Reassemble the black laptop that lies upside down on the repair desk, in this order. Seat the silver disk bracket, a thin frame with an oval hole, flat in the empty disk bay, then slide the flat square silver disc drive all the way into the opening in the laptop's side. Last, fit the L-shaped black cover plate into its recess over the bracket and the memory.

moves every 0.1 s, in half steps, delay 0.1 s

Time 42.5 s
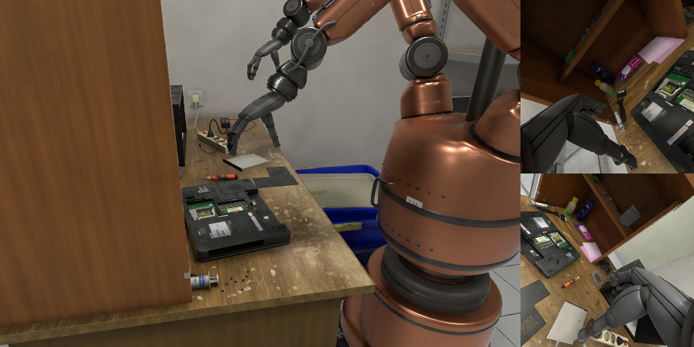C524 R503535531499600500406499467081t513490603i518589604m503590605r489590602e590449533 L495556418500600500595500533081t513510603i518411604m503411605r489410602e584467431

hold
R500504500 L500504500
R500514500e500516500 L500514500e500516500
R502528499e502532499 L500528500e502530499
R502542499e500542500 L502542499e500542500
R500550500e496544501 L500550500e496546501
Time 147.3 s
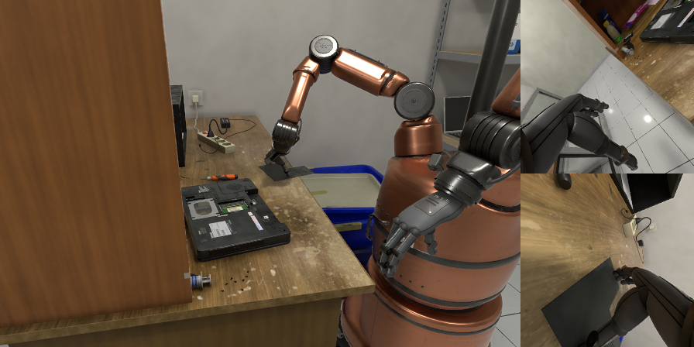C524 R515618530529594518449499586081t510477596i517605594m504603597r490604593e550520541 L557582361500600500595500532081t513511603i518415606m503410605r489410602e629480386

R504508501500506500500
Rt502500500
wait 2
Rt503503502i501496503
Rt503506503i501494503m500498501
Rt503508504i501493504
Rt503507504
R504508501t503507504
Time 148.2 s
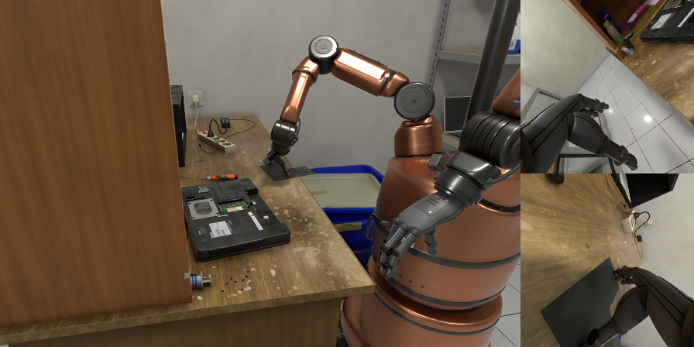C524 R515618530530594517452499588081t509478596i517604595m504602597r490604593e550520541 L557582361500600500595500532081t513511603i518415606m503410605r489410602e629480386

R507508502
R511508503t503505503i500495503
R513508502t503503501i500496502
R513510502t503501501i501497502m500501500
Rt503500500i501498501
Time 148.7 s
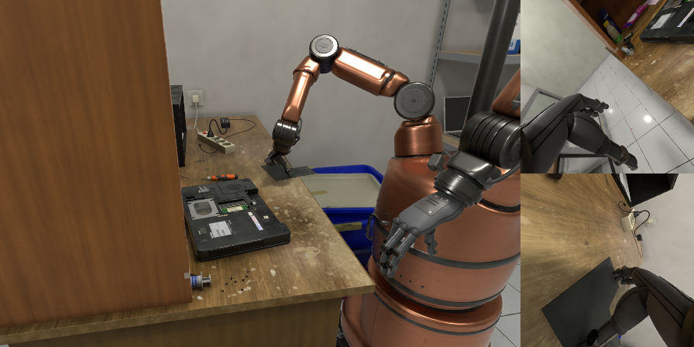C524 R517618530530594517453499588081t510479597i517604595m504601597r490604593e550520541 L557582361500600500595500532081t513511603i518415606m503410605r489410602e629480386

Rt502500500
Rt502500500m500501499
Rt502500500i501498501
R504506501t502499500
R502498501i501499501
R500490500500500500500
R498482501
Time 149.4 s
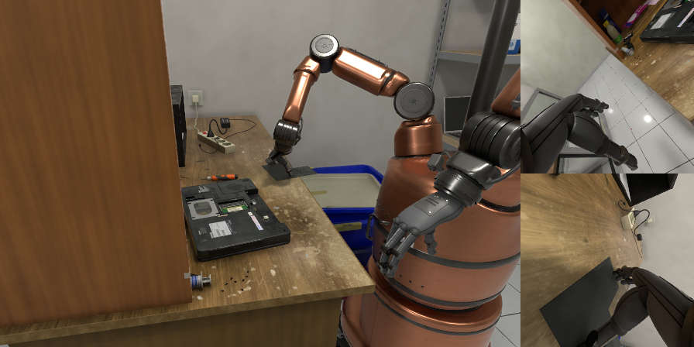C524 R517618530530594517453499588081t511477596i517603595m504603597r490604593e551519542 L557583361500600500595500532081t513511603i518415606m503410605r489410602e629480386

R500476500t501502501i500498501m500498502r500498502
R506476498500498500500t501506503i500496502m500496503
R510482499500496500500t500501501i500499501m500501500
Rt500504502i500497502m500500499
Rt500498498i500501499m500501500
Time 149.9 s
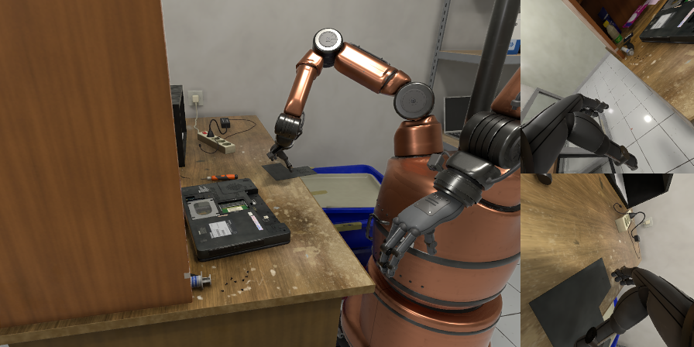C524 R518613530529594518451499587081t513480598i518600597m504600599r490602595e553515541 L557582361500600500595500532081t513511603i518415606m503410605r489410602e629480386

Rt500498499i500499501m500498502r500498501
R506496498499482502500t500499499m500501500
R516490497495458506500t500499499i500501500m500499500
R521490500494440508500t500502501i500499500m500499500r500499501
R518494499492432507500t500504502i500497501m500497501r500498501
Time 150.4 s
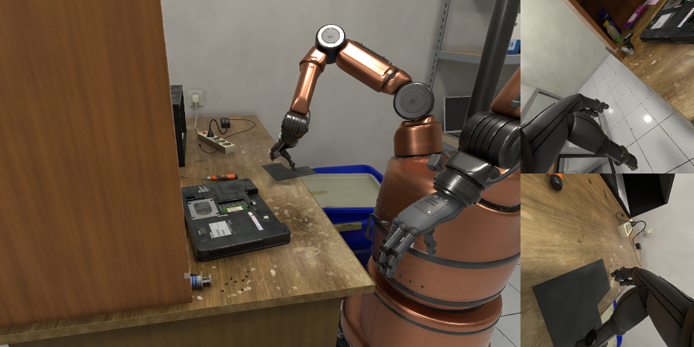C524 R520612530525595521438499579081t513479597i517600598m504601598r490600596e556511542 L557583361500600500595500532081t513511603i518415606m503410605r489410602e629480386

R518500499489430505500t500502502i500497502m500497503e553468533
R518500499489428505500t500501501i500499501m500501500r500498501e557472538
R516500499487428504500t500497499i500501500m500500501r500500501
R515500500487426504500t500500501i500499500m500499500r500499501
R515500500488428501500t500503501i500497501m500497501
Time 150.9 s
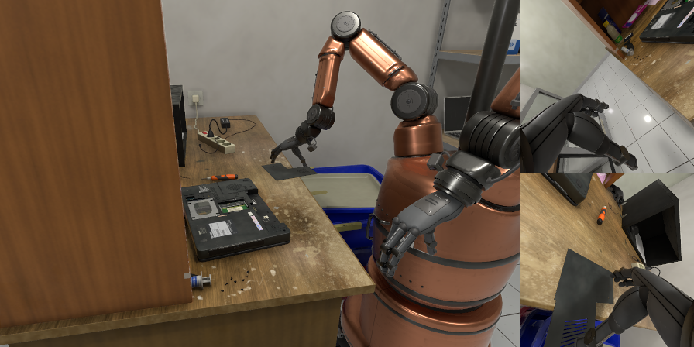C524 R524611530505598521403499524081t513481598i517598599m504600600r490598597e570502550 L557582361500600500595500532081t513511603i518415606m503410605r489410602e629480386

R516500499487428499500t500502501i500497502m500496502r500498501
R515500500487428498500i500501500m500499500e558506543
R515502500489426497500t500498499i500501500m500500501
R515502500488426495500t500501500i500499500r500498501
R513502502490426493500t500504502i500496502m500498501
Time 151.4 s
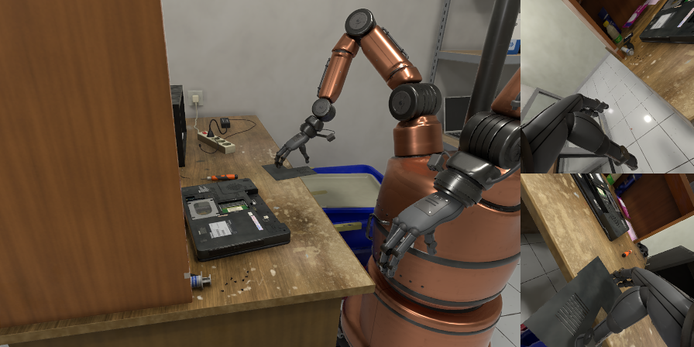C524 R528612530495599510410499457081t513482599i517597600m504597601r490596599e586501561 L557582361500600500595500532081t513511603i518415606m503410605r489410602e629480386

R514502504491428492500t500504502m500496502
R513500502491428492500i500499500m500498500r499498501
R513500501493428490500t500498499i500501500m500499501r499499501e504566534
R513500501495428489500t500500499i500501500r500498501e478552517
R514500498497426488500t500498499i500501499r500499501
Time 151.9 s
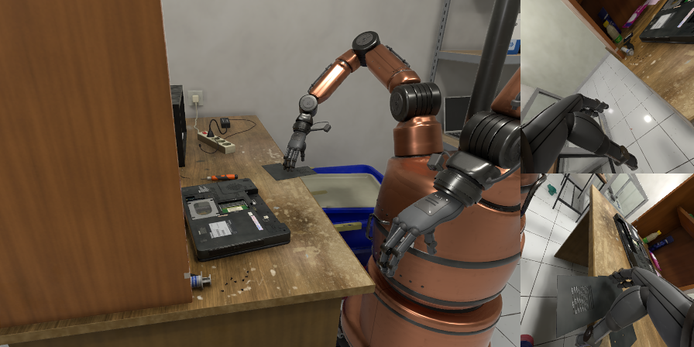C524 R532612530500600499464500407081t513485600i517595601m504595602r489594600e594522576 L557582361500600500595500532081t513511603i518415606m503410605r489410602e629480386

R514502498499428488500t500501500i500499500r500498501
R512502499501432487500t500505502i500497501m500498500
R512500499501438489500t500503503i500498502m500497502
R510500497502452491500i500498502
R506500498502468493500t500499500i500501500m500500501
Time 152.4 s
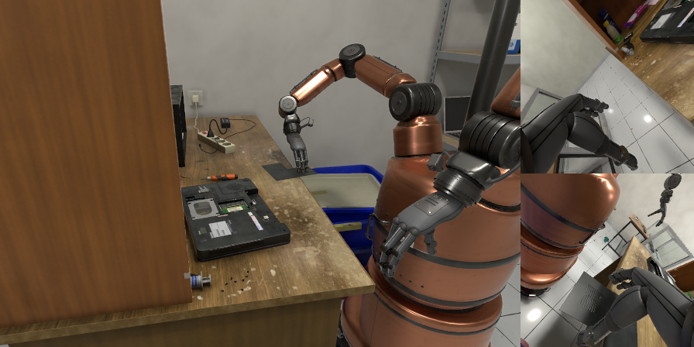C524 R535613530509600501522499402081t513487602i517593602m504593603r489592601e584528575 L557582361500600500595500532081t513511603i518415606m503410605r489410602e629480386

R504500499501484496500t500501500i500498501m500499500
hold
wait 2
R500498500
hold
hold
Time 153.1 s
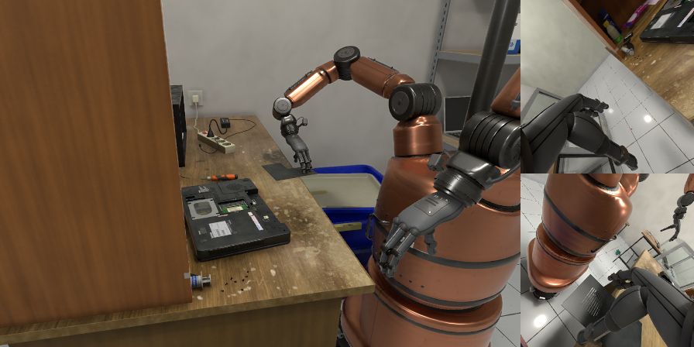C524 R536613530512599504536499407081t512488602i517591603m504591604r489592601e580530573 L557582361500600500595500532081t513511603i518415606m503410605r489410602e629480386

R507504502
R513510502
R511516501
R504520499
R500522500
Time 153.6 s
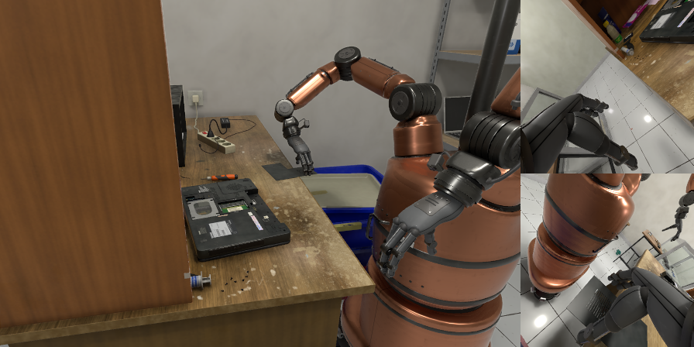C524 R538616530512599504536499407081t512488602i517591603m504591604r489592601e580531574 L557582361500600500595500532081t513511603i518415606m503410605r489410602e629480386

R500518500
R500510500
hold
hold
Rt500505502i500495502m500494501r500494501
Rt500511502i500489502m500488501r500488501
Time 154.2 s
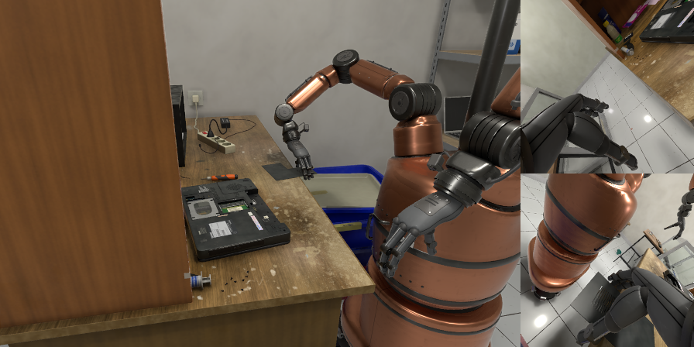C524 R538618530512599504536499407081t512488602i517591603m504591604r489592601e579533574 L557582361500600500595500532081t513511603i518415606m503410605r489410602e629480386

Ri500489502
Ri500494500m500494500r500494500
Rt500502501i501500500m499500500r500495500
Rt500507502i500498501m499500500
Rt500512501i500495501m500498500r500499500
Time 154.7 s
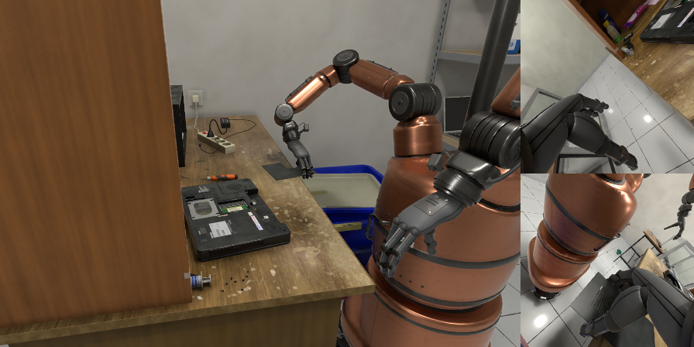C524 R538618530512599504536499407074t513495604i518582605m503581605r489580602e579533574 L557582361500600500595500532081t513511603i518415606m503410605r489410602e629480386

Rt500513501i500493501r500499500
hold
Rr500497501
hold
Rt499510501
Rr501498500
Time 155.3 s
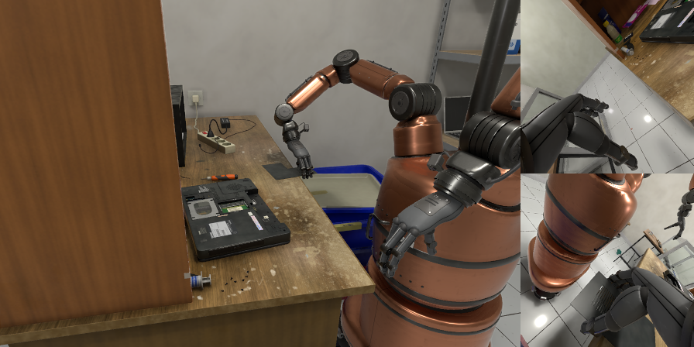C524 R538618530512599504536499407071t513498604i518582605m503580605r489581602e579533574 L557582361500600500595500532081t513511603i518415606m503410605r489410602e629480386

hold
hold
R500492500
R500484500
R500480500
R499476498
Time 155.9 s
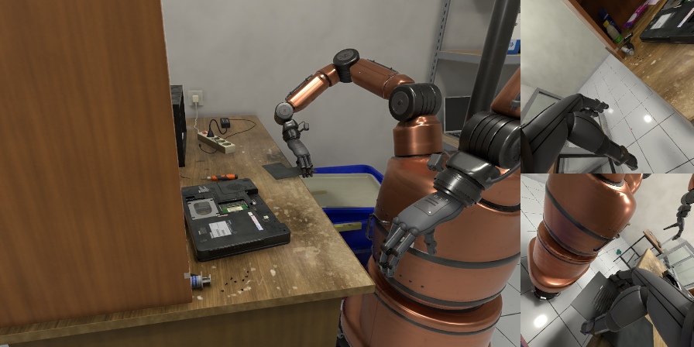C524 R538617530512599504536499407071t513498604i518582605m503580605r490581602e580532574 L557582361500600500595500532081t513511603i518415606m503410605r489410602e629480386

R494472493
R489468491e499490496
R487472489
R489482491
R494490493
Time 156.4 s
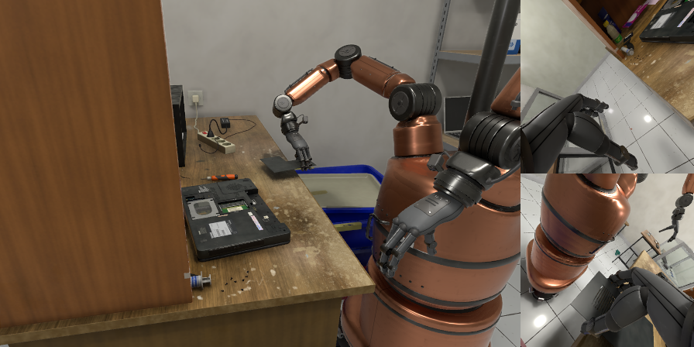C524 R536610528512599504536499407071t513498604i518582605m503580605r490581602e580528573 L557583361500600500595500532081t513511603i518415606m503410605r489410602e629480386

hold
hold
hold
R496490493
R487480483
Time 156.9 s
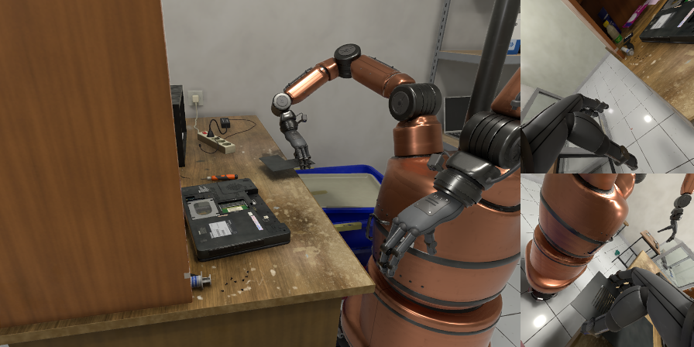C524 R535608527512599504536499407071t513498604i518582605m503580605r490581602e579528573 L557582361500600500595500532081t513511603i518415606m503410605r489410602e629480386

R477466469
R468458455
R458466441501502502500
R451480431502502501500t501510501i499493501
R447492426
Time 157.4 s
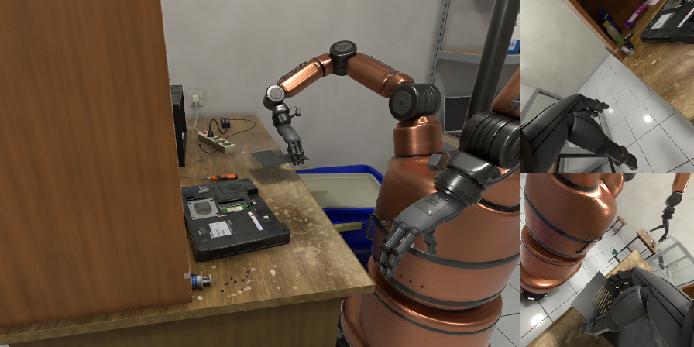C524 R526600516511599504535500406071t513498604i518582605m503580605r490581602e573525568 L557582361500600500595500532081t513511603i518415606m503410605r489410602e629480386

R445500424
R445504424
R447504424502502499500
R447502426
R447502426e446530443
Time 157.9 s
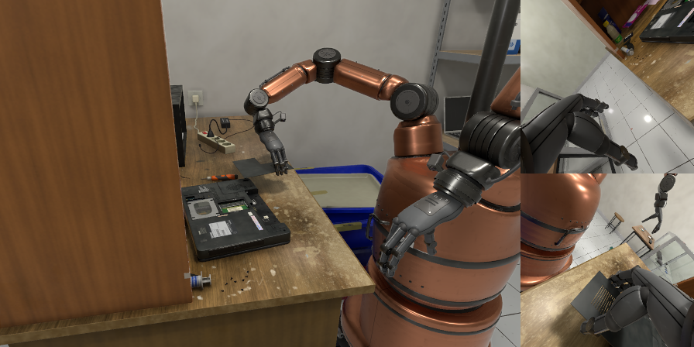C524 R512600495513599505535501406071t514498604i517582605m503580605r490581602e556530555 L557582361500600500595500532081t513511603i518415606m503410605r489410602e629480386

R447502426502500501500e449532438
R445504426e450528429
R445502424
R447502426
R447502424502502499500t499510501
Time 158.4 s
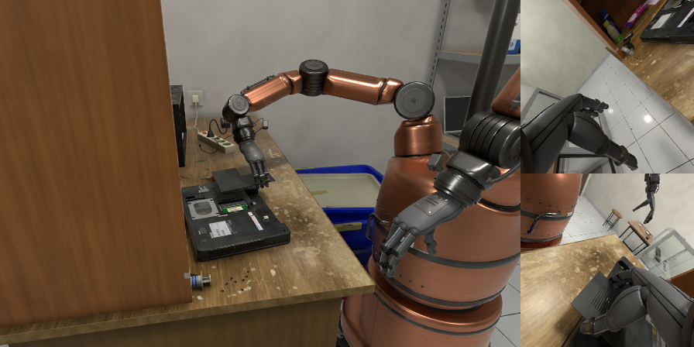C524 R497601474513599506535502406071t514498604i517582605m503580605r490581602e542538537 L557582361500600500595500532081t513511603i518415606m503410605r489410602e629480386

R445504424
R448510428
R453514437501500502500
R466512454
R479508471
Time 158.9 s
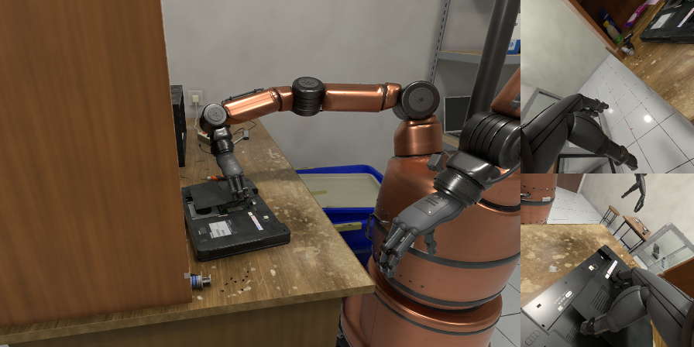C524 R484604455514599507534502406071t513498604i517582605m503580605r490581602e534547508 L557583361500600500595500532081t513511603i518415606m503410605r489410602e629480386

R488504489
hold
hold
R500498500
hold
hold
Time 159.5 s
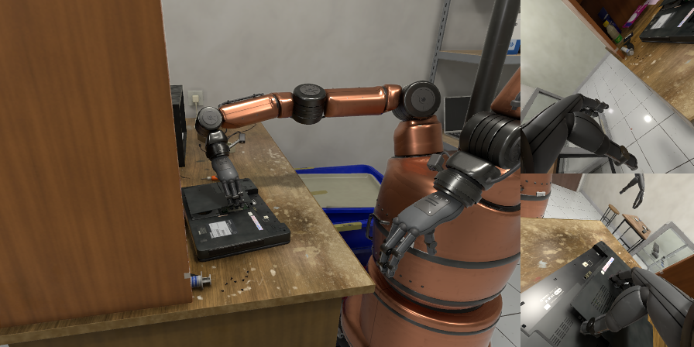C524 R482605453513599507534502406071t513498604i517582605m503580605r490581602e534551498 L557582361500600500595500532081t513511603i518415606m503410605r489410602e629480386

hold
R500504500
R502510499501498498500
R501512498
R501510498499498498500t499510501i501493501r500498500
R502504499499498498500
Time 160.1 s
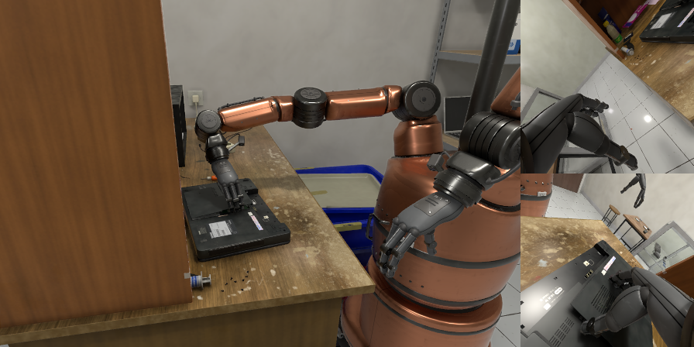C524 R482607452514599508535502406071t513498604i517582605m503580605r490581602e534553494 L557583361500600500595500532081t513511603i518415606m503410605r489410602e629480386

hold
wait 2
Rt500508501i500495501m500500501
Rt500506501i500496501
Rt500505501i500497501m500501501
R502502501t500505501
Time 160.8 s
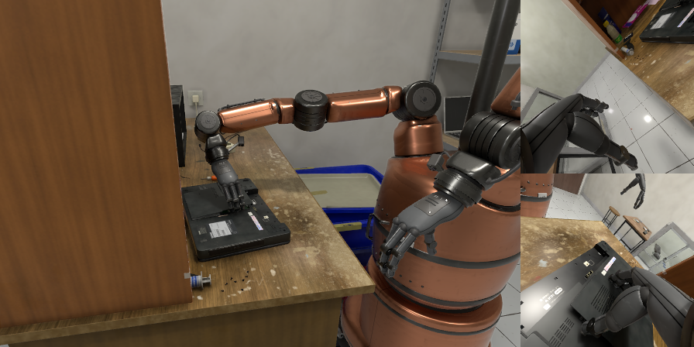C524 R482607452515599507535502406071t513497604i518582605m503579605r490581602e535554492 L557582361500600500595500532081t513511603i518415606m503410605r489410602e629480386

Rt500505501i500497501
Rt500505501i499498501m500502500
Rt500504501m500501500r500499500
hold
R500502500
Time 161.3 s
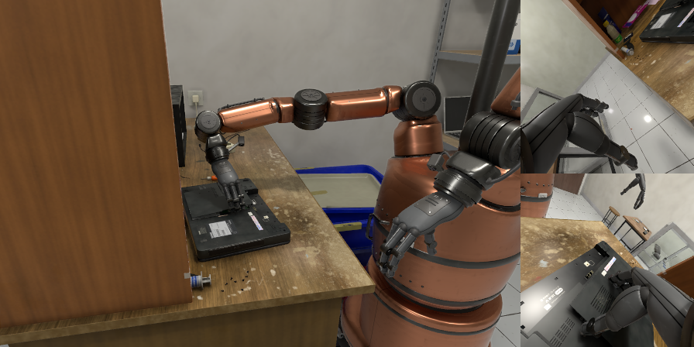C524 R482607452515599507535502406073t513496604i518583606m503580605r490581602e535554493 L557583361500600500595500532081t513511603i518415606m503410605r489410602e629480386

Rt500504500i500498500
R498502499500502500500t500503500m500501500
hold
R499502498
Ri500499500
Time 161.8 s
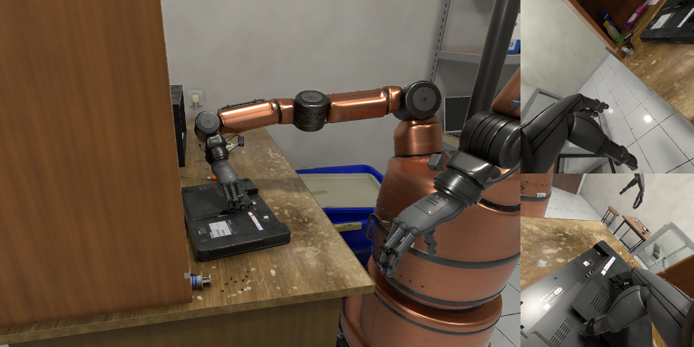C524 R482607452515599507535501406073t513496604i517583605m503580605r490581602e535555491 L557582361500600500595500532081t513511603i518415606m503410605r489410602e629480386

Rt500502500r500499500
R500502500t500501500r500499500
Rt500499500i500501500r500501500
Rt500498500i500502500m500502500r500502500
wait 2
Rt500497500m500505500r500503500
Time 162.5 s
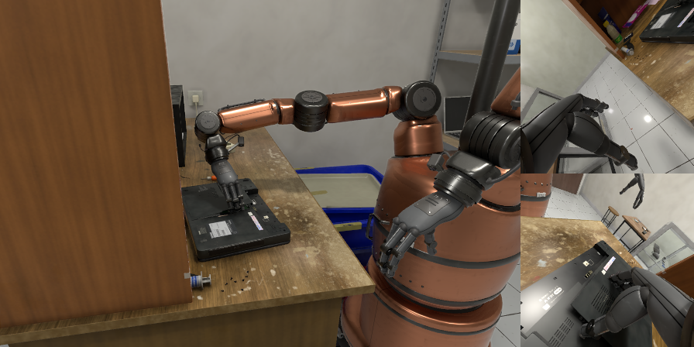C524 R482607452515599507535501406077t513494604i518585605m504581605r490583602e535555491 L557582361500600500595500532081t513511603i518415606m503410605r489410602e629480386

Rm500506500
Rm500506500
Rm500507500
hold
Rm499508500
Rt500498499i500504499m499513499r500505500
Rm499514499
Rm499510499
